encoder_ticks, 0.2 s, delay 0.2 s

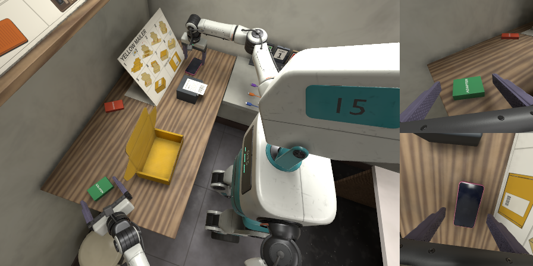R joints 113 75 -123 64 -92 84 -90, 415 -677 59, -5 -20 -98, 98 -22 -1, 99. L joints 67 52 -82 97 -127 21 25, 646 142 65, 71 -52 -47, -59 -81 0, 124. Torso joints 339. Base. Camera 309 239 874, 0 -47 -88, -98 -16 9
3337,2902,653,2774,997,3003,1027,99,2815,2641,1111,3154,603,2291,2332,124,339,0,0,2048

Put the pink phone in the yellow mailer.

3280,2893,648,2766,1016,2950,1055,99,2959,2577,1034,3064,877,2454,2165,118,339,0,0,2048
